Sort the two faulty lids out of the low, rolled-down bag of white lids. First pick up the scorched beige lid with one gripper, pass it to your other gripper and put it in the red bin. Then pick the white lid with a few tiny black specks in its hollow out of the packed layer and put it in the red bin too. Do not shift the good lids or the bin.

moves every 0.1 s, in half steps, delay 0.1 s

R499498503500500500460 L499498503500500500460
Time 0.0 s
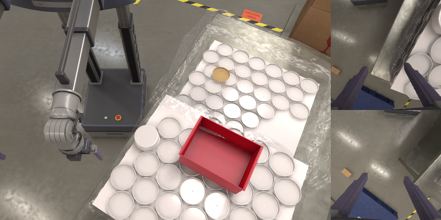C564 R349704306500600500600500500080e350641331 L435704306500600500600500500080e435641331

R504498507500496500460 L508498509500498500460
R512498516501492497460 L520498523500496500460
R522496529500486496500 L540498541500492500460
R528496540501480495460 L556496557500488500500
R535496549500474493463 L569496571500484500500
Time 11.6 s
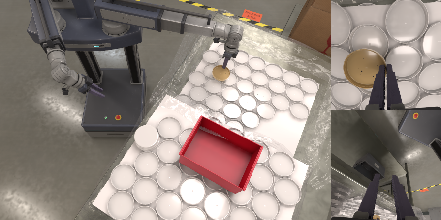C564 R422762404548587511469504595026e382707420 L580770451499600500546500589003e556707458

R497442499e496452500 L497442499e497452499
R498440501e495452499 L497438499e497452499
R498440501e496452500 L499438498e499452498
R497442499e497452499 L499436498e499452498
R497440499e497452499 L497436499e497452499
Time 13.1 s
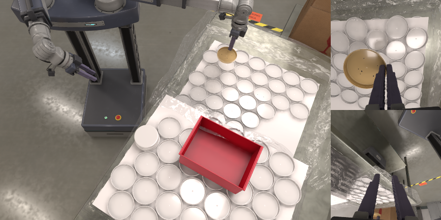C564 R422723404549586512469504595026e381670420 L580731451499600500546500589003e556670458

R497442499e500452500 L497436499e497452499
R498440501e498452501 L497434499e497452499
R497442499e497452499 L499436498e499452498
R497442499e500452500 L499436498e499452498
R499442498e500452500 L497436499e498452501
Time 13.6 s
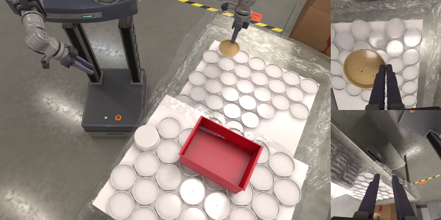C564 R422711404549586512469504595026e381657420 L580720451499600500546500589003e556657458

R497442499e500452500 L497436499e498452501
R497442499e500452500 L498436501e498452501
R497446499e500452500 L498440501e498452501
R497452499e505452501 L497446499e497452499
R497464499e505460501 L497458499e497460499
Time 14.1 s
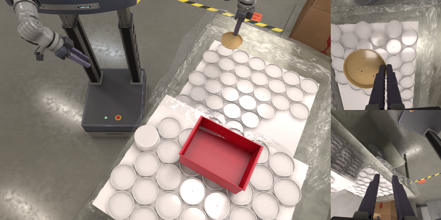C564 R422698404549587512469504595026e381645420 L580706451499600500546500589003e556645458

R497476499e503476501 L497472499e497476499
hold
R497496499
hold
hold
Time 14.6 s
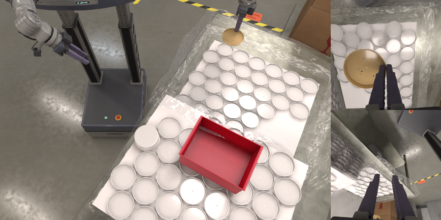C564 R422694404547587511469504595026e382639420 L580702451499600500546500589003e556639458

R501498497 L496496498
R512498489 L491496492500502500500
R525498476 L482496481500504500500
R544498461 L470498469498508501500
R559498450 L463498459498510501500
R574498443 L455498454497512502500
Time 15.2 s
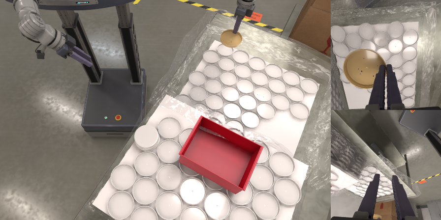C564 R426694401547587511469504595026e386639415 L578702449499600500548500588003e554639455

R584498442500502500500 L451498447498514504500
R591498442 L448496447498514504500
R594498448 L448496447498514504500
R597498453 L448496447497514502500
R597498460499502498500 L451496447497514502500
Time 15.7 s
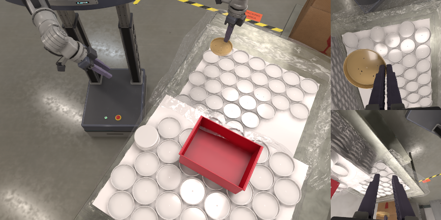C564 R449694386547587511470504595026e406639400 L566702435497600498558504581003e545639446

R600498465 L448496447497514502500
R600498470 L448496447497514502500
R603498475 L448496447497514502500
R604498479 L448496447498516504500
R604498484499502498500 L448496447496516505500
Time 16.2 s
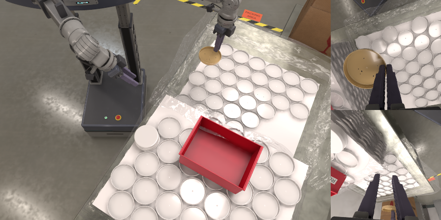C564 R472694378547587511471504596026e430639391 L555702423495600496567506574003e535639436

R606498487 L448496447495514503500
R606498492 L448496447497514502500
R605496494 L448496447497514502500
R606496499 L450496446497514502500
R604498504 L451496447495514503500
